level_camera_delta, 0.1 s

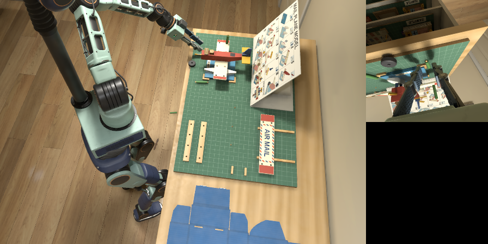R 64 1258 1164, 71 70 -5, 7 0 100, 32. Base. Camera 2176, -1 87 50, 100 1 0

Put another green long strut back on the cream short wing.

R500503500501500501500 B500500500
